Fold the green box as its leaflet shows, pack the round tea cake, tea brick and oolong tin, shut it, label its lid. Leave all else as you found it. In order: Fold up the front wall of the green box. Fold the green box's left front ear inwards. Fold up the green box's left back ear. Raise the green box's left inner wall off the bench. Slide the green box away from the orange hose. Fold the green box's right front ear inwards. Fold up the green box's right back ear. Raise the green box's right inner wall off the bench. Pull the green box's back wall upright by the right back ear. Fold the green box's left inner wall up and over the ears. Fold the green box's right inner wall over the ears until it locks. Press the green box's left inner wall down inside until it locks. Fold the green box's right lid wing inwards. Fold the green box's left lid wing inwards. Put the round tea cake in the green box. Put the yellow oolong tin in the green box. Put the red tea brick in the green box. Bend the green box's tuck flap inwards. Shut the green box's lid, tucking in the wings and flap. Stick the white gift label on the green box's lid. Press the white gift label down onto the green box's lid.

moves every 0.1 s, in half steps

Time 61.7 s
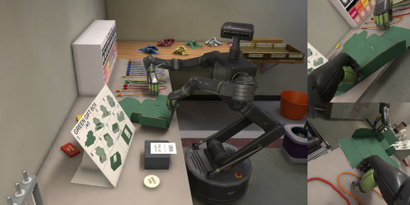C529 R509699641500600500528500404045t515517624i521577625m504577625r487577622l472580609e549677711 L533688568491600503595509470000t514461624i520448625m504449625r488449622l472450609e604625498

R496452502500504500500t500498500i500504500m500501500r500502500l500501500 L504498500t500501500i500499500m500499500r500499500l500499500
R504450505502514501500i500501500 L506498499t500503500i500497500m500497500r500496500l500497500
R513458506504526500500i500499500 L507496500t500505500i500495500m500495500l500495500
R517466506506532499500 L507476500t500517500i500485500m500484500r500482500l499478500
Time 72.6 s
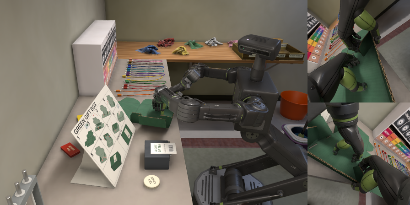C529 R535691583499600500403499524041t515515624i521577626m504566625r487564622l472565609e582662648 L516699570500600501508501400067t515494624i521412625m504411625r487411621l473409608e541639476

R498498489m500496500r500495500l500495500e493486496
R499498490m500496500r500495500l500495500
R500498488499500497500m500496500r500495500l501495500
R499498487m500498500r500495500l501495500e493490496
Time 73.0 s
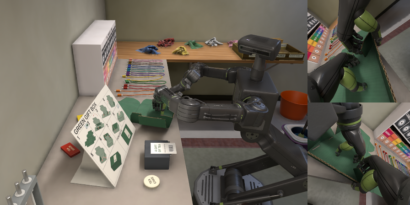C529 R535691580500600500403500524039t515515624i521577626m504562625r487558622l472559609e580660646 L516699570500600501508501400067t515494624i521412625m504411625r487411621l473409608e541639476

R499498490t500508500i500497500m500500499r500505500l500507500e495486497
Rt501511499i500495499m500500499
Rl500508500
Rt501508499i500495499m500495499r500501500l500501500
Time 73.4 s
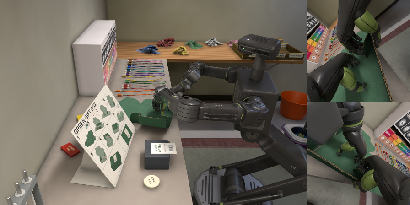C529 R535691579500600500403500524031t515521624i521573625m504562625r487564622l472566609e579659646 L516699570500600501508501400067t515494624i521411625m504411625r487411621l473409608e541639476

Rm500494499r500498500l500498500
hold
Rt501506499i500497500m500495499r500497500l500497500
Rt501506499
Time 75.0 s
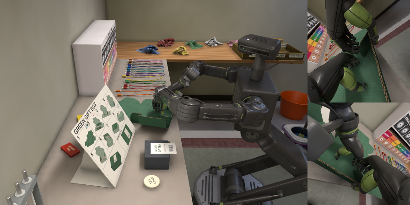C529 R533686580500600500403500524053t515510624i521580626m504578625r487576622l472578610e579657645 L516699570500600501508501400067t515494624i521411625m504411625r487411621l473409608e541639476

R493476503i500509500m500512500l500513499e499474502
R492462505500496500500t500498500i500502500m500504500l500505499e504454509
R490436512498490499500t500504500e510450511
R491432522498482499500t500507500l500501500e518464521
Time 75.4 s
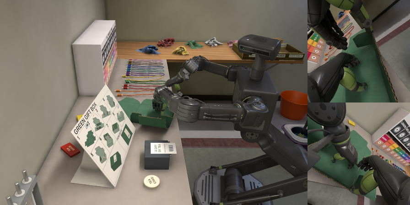C529 R532678581500600500402500520065t515504624i521585626m504585625r487584622l472587609e579648647 L516699570500600501508501400067t515494624i521411625m504411625r487411621l473409608e541639476

R492450531500474500500e530482535
R493466538500468500500
R494474539500466500500
R495480530500474500500
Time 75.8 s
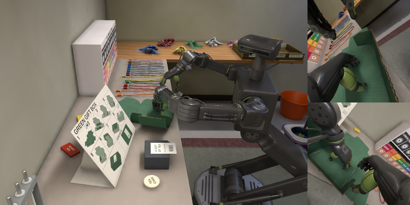C529 R530668590500600500400500495060t516509624i521585626m504585625r487584622l472587609e586646654 L516699570500600501508501400067t515494624i521412625m504411625r487411621l473409608e541639476

R497492512500488500500
hold
hold
R500500500
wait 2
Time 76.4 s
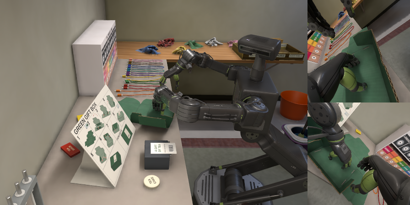C529 R530668590500600500400500492060t516509624i521585626m504585625r487584622l472587609e588646656 L516699570500600501508501400067t515494624i521412625m504411625r487411621l473409608e541639476

R502502501
hold
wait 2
Ri500501500m500499500
Rt500495501i499506501m500489498r500494499l501499500
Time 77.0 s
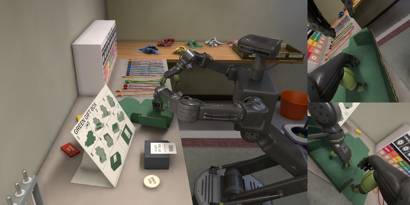C529 R530668591500600500400500492060t516509624i521585626m504584625r487584622l472587609e588647656 L516699570500600501508501400067t515494624i521412625m504411625r487411621l473409608e541639476

Rt500488501i497514500m501467479r501473488l502483500
Rt499482499i495517498m502462460r502460469l506459486
Rt500484498i496514497m501473455r502463455l506454463
Rt500490498m501490470r502482457l504471453
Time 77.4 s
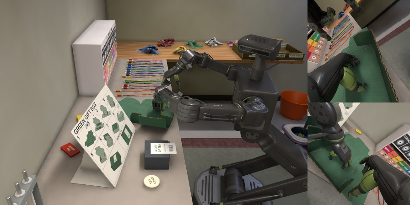C529 R530668591500600500400500492068t515490624i516603624m506545582r489541584l479540585e588647656 L516699570500600501508501400067t515494624i521412625m504411625r487411621l473409608e541639476

Ri499504499l501492467
Rm500499496l500501485
Rm500500498
R497500501500498500500t500508501i500492502r500500499l501500497
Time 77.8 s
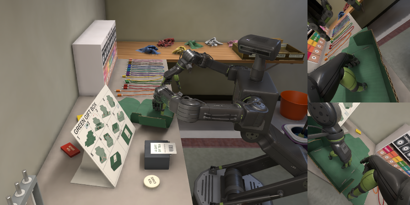C529 R530668591500600500400500492071t515488623i515606624m506544575r490540567l478539561e588646656 L516699570500600501508501400067t515494624i521412625m504411625r487411621l473409608e541639476

R487508513500486500500t500511501i500482498
R476518527499472502500t500514501
R469522535499464502500t500511497i500487491 L502522494
R469522535499464502500t500512490i500489484
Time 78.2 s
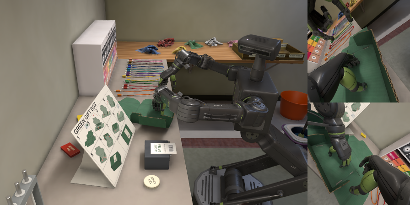C529 R525672596499600500404499471045t515504623i516585619m506544574r490540566l479539560e592650659 L516699570500600501508501400067t515494624i521412625m504411625r487411621l473409608e541639476

R470520533498464503500t500513483i499495492
R470522533498464503500i500496493
R468522532498464503500t499502499i500498499
R467524533498464503500t500499500i501498496
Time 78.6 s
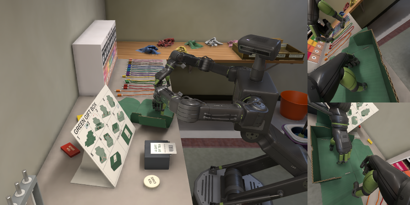C529 R518677604497600497416496446032t515514611i516578610m506544574r490540566l479539560e595656661 L516699570500600501508501400067t515494624i521411625m504411625r487411621l473409608e541639476

R465530532498464503500t500502499i500499500
R463534529498464503500t500507495i500496500m500500497r500500498l500500498
R460538526498464503500t500499500i500499500m501500500r500500499l500500499
R457544527499464502500t500501501i501497498m500500499
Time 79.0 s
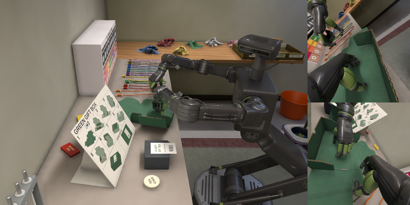C529 R509685611496600495434493426028t515517609i516576609m506544573r490540565l479539559e592660658 L516699570500600501508501400067t515494624i521412625m504411625r487411621l473409608e541639476

R455548526499464502500t500498500i500503500m500500501r500500501l500500501
R455550526498464503500t500500497i500502499m500500501
R459554524498466503500
R466556521498470503500i500501499
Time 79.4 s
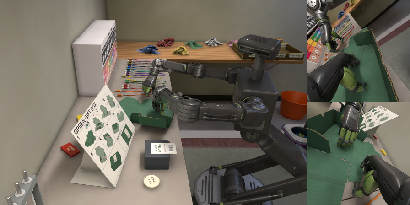C529 R499696616496600491455491411029t516516607i516578608m506544574r490540566l479539560e583664649 L516699570500600501508501400067t515494624i521412625m504411625r487411621l473409608e541639476

R478552512499482502500
R491544506
R499532502
R501520498502500501500e503504502
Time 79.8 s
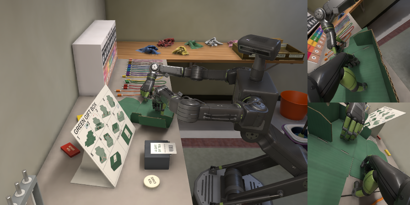C529 R497704617496599491460490409030t516516607i516578607m506544574r490540566l479539560e579666643 L516699570500600501508501400067t515494624i521412625m504411625r487411621l473409608e541639476

R499514490t500499500
R496514483
R495512478
R495512478
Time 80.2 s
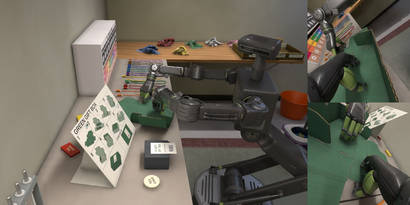C529 R496704614496600492460491409030t515516607i516578607m506544574r490540566l479539560e578665643 L516699570500600501508501400067t515494624i521411625m504411625r487411621l473409608e541639476

Rt502499501
hold
hold
R495508490t502500500
R492504486
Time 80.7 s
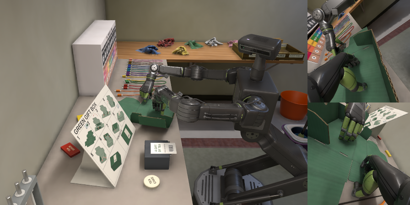C529 R496704614496600492460491409032t516514608i516578607m506544574r490540566l479539560e578665642 L516699570500600501508501400067t515494624i521412625m504411625r487411621l473409608e541639476

R492502486
Rt500503499
hold
R498504489t499504499
Rt499505499
R498504489
R496502491t499506498
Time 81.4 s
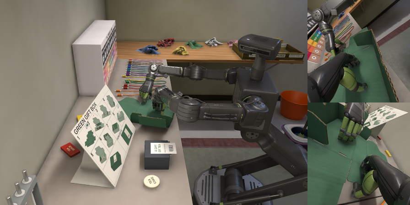C529 R496704614496600492460491409033t517513608i516578607m506544574r490540566l479539560e577665641 L516699571500600501508501400067t515494624i521412625m504412625r487411621l473409608e541639476

R496496491t498506498
R496488488
R495470482
R493454477t498505498
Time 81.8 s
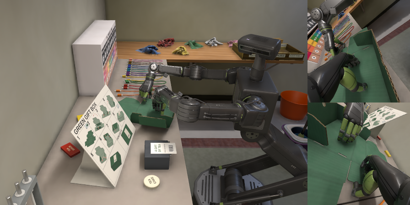C529 R495701613496600492460491409031t516515608i516578607m506544574r490540566l479539560e577664641 L516699570500600501508501400068t515495624i521412625m504412625r487411621l473409608e541639476

R491448466t498505497
R490450460
R487458449496500502500
R486468444493500503500
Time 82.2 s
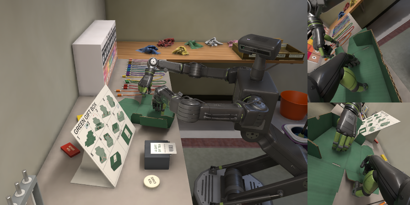C529 R494690607495599491460490409029t516517606i516578607m506544574r490540566l479539560e574659639 L516699570500600501508502400068t516496624i521413625m504411625r487411621l473409608e541639476

R484484440488500504500
R482498439485500505500
R484516443489500502500t499499500e495512485
R487530446493500503500e491516485
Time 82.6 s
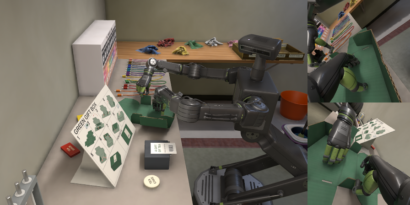C529 R491686595492598483461481410024t516522605i516578607m506544574r490540566l479539560e572659635 L517699570500600501508501400068t516495624i521412625m504411625r487411621l473409608e541639476

R486544455t499496501
R489542458t500495502
R492542464t500495501
R496546473t501495501
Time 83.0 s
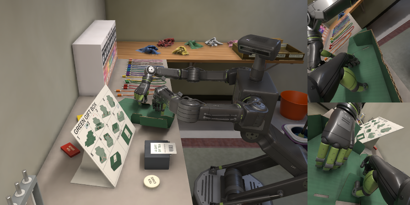C529 R488696584492598481461480410029t515517607i516578607m506544574r490540566l479539560e571664630 L516699570500600501508501400068t517495624i521413625m504411625r487411621l473409608e541639476

R497530486t501497501
hold
hold
hold
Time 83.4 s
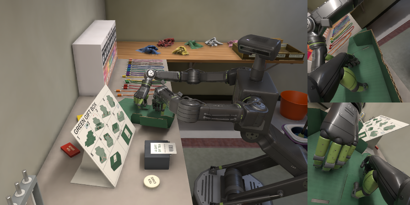C529 R488700583492598481461479410032t516514608i516578607m506544574r490540566l479539560e571666629 L516699570500600501508501400068t517495624i521413625m504411625r487411621l473409608e541639476

hold
R502494504
R506464520t501500499
R509434539t501501499
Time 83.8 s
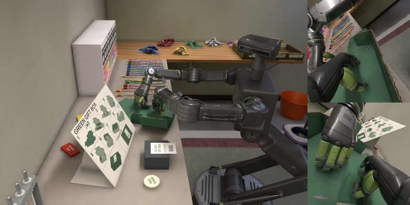C529 R489695586491598481461479410032t516514607i516578607m506544574r490540566l479539560e571665630 L516699570500600501508501400068t517496624i521413625m504411625r487411621l473409608e541639476

R513426558t500501499
R520438569
R533456578
R547472579e542496565
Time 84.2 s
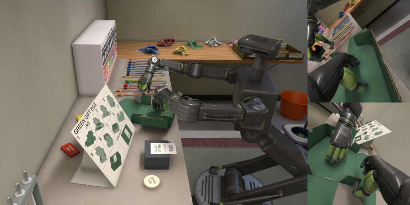C529 R494683601491598481461479410030t516515607i516578607m506544574r490540566l479539560e575660639 L516699570500600502508501400068t517496624i521413625m504411625r487411621l473409608e541639476

R558488580e552504571
R565496577e560512569
R570508573501498498500e562516563
R571522567504494498500
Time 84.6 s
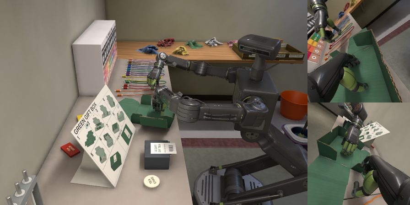C529 R509684618492598482462480410030t516515607i516578607m506544574r490540566l479539560e588662655 L516699570500600502508502400068t517496624i521413625m504411625r487411621l473409608e541639476

R571538559508492495500
R569552551510490495500
R562556544510488495500
R552558538509490494500
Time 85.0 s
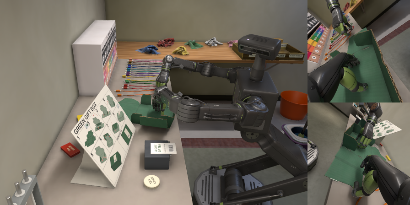C529 R523693629495599488468487406030t516515607i516578607m506544574r490540566l479539560e601667663 L516699570500600502508502400068t517496624i521413625m504411625r487411621l473409608e541639476

R532554520505494496500
R510546506
R500532500
R499520494
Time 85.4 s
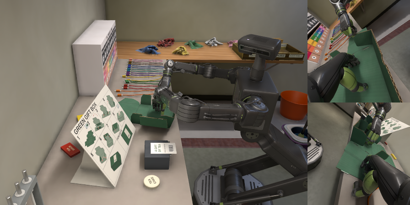C529 R527704632497599490470490405030t516515607i516578607m506544574r490540566l479539560e605670665 L516699570500600502508502400068t517496624i521413625m504411625r487411621l473409608e541639476

R496508488
R495504482
R494504480e494496498
R494504480
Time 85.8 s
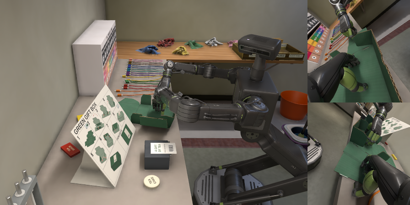C529 R526704628497600491470490405030t516515607i516578607m506544574r490540566l479539560e604670664 L516699570500600502508502400068t516496624i521413625m504411625r487411621l473409608e541639476

R497502486
hold
Rt501500500
Rt501501500
R497504493
R495506490
R492508486
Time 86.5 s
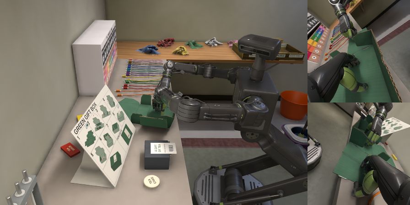C529 R526704628497600491470490405031t516515607i516578607m506544574r490540566l479539560e603670664 L516699570500600502508502400068t516496624i521413625m504411625r487411621l473409608e541639476

R492502486
R494494487
R494480484500496500500t499503499
R494464480500494500500
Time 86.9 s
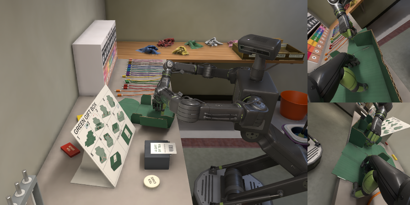C529 R525702627497600492470491405033t518512609i516578607m506544574r490540566l479539560e602669664 L516699570500600502508502400069t516497624i521414625m504411625r487411621l473409608e541639476

R494456472t498505498
R492454464497498501500t498506497
R489456453t497507496
R488462445496498500500t497508496
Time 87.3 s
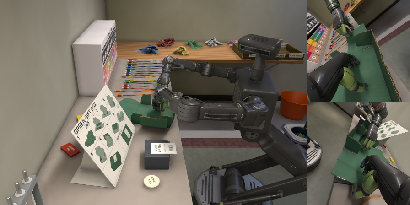C529 R525694625497600492471491405035t517511609i516578607m506544574r490540566l479539560e599666663 L516699571500600502508502400069t516497624i521414625m504411625r487411621l473409608e541639476

R485474438492496502500t497509496
R485488441489498502500t497508497
R489504462
R492514490
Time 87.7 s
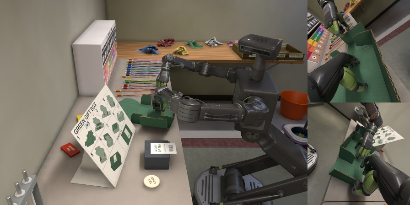C529 R523686613495599487472487405024t515522605i516578607m506544574r490540566l479539560e596665660 L517699570500600501508501400069t516495624i521412625m504410625r487411621l473409608e541639476

R500524522
R507534545t499498500
R509544553497498498500t499497501
R508552548t499496501e524516511
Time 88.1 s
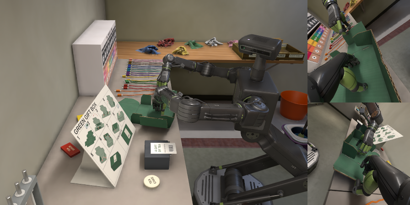C529 R524690622495599487473486405025t515521605i516578607m506544574r490540566l479539560e599667663 L517699570499600501508501400069t516496624i521413625m504410625r487411621l473409608e541639476

R505550534494500498500t500494502e521516508
R504536524493500503500t501495502e517514506
R504536517493500503500e514516504
R502536511492500502500t502497501
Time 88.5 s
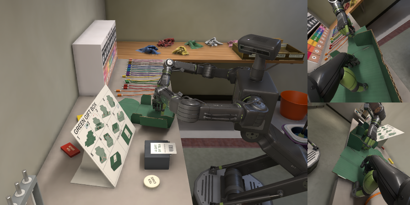C529 R525700628495598482473481405030t515516607i516578607m506544574r490540566l479539560e603670664 L516699570500600502508502400069t516496624i521413625m504411625r487411621l473409608e541639476

R501522506
Rt501499500
hold
hold
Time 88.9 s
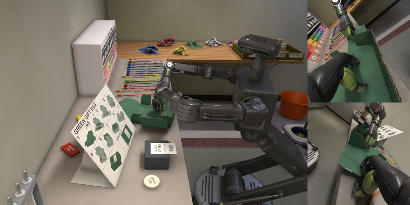C529 R526703628494598480473479406031t516515607i516578607m506544574r490540566l479539560e604672664 L516699570500600502508502400069t516496624i521413625m504411625r487411621l473409608e541639476

R500504507512500496500t500501500
R501510513523500493500
R500514507517500496500
R500516500
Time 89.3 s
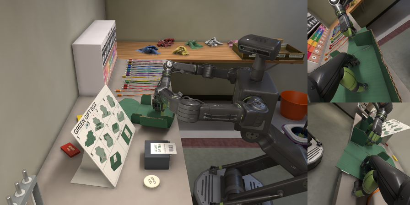C529 R526704630497600491473490404030t516517607i516579607m506544574r490540566l479539560e603670664 L516699570500600502508502400069t516496624i521413625m504410625r487411621l473409608e541639476

R498514492t500499500i500499500
R497514486
R495514478t500499500
R495512478
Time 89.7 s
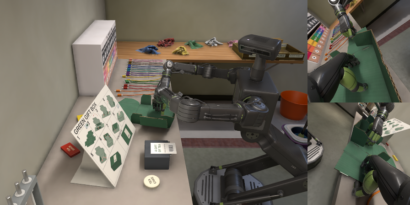C529 R526704628497600492473491404029t516516607i516578607m506544574r490540566l479539560e602670664 L516699570500600502508502400069t516496624i521413625m504411625r487411621l473409608e541639476

R498512485
hold
Rt501500500
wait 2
R496508488
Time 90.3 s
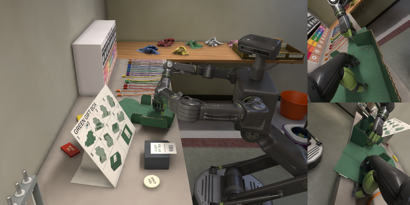C529 R525704628496600492472491404031t515514607i516578607m506544574r490540566l479539560e602670663 L516699570500600502508502400069t516496624i521413625m504411625r487411621l473409608e541639476

R495504485t501501500
R498504485
Rt501503499
R499504487
Rt501504499
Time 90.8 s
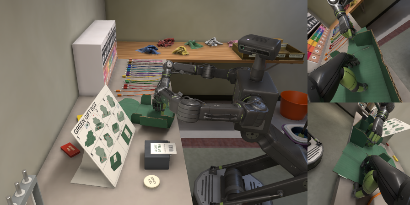C529 R525704627497600492472491404033t516513608i516578607m506544574r490540566l479539560e602670663 L516699570500600502508502400069t516496624i521414625m504411625r487411621l473409608e541639476

Rt501504499
Rt501505499
R499502487
R499496487t501505498
R497486486t501505498
R496472483t501506498
